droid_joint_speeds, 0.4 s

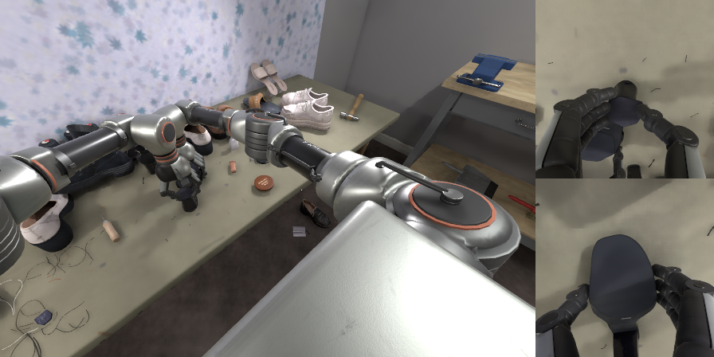R joints 76 14 -75 33 -107 85 -46, 729 -185 30, 0 0 -100, -44 -90 0, 86, tips 0 -56 145, 23 43 147, 0 48 147, -23 51 146. L joints 92 -12 -113 41 -71 77 137, 602 -120 83, -1 0 -100, 7 100 0, 35, tips 0 25 144, 23 -21 146, 0 -27 147, -23 -29 146. Torso joints 569. Base. Camera 110 -52 599, 51 -45 -73, -66 -76 0

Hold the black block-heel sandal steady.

[0.00, 0.00, 0.00, 0.00, 0.00, 0.00, 0.00, 0.43, 0.000, 0.000, 0.000, 0.000, 0.000, 0.000, 0.000, 0.000, 0.000, 0.000, 0.000, 0.000, -0.02, -0.01, -0.01, -0.03, 0.00, -0.01, -0.02, 0.84, 0.000, 0.000, 0.000, 0.000, 0.000, 0.000, 0.000, 0.000, 0.000, 0.000, 0.000, 0.000, 0.000, 0.000, 0.000, 0.000]
